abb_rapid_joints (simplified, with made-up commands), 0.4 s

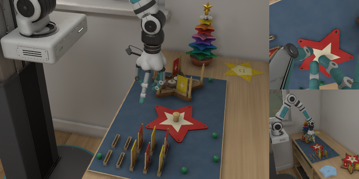R joints 3 26 122 1 33 -20, 494 -17 917, -2 1 -100, 96 28 -1, 16, tips 0 -16 147, 113 -36 129, 10 13 147, -9 13 147, -113 -37 129. Torso joints 725. Base. Camera 691 -1012 1561, -21 81 -54, 97 25 0
MoveAbsJ [2.7,26.0,122.1,0.8,32.7,-19.8], v10, fine, tool0;
g_MoveTo 16.3;
Set_thumb [0.0,-16.3,146.9];
Set_index [112.8,-36.4,129.2];
Set_middle [9.7,12.8,146.9];
Set_ring [-9.2,13.1,146.8];
Set_little [-113.1,-36.8,128.6];
Set_torso [724.7];
Set_base [0.0,0.0,0.0];

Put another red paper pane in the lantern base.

MoveAbsJ [15.1,28.5,119.2,0.1,32.4,-21.9], v300, fine, tool0;
g_MoveTo 16.2;
Set_thumb [0.0,-16.0,147.1];
Set_index [113.7,-37.2,128.3];
Set_middle [9.8,12.8,146.9];
Set_ring [-9.2,13.3,146.8];
Set_little [-113.2,-36.8,128.5];
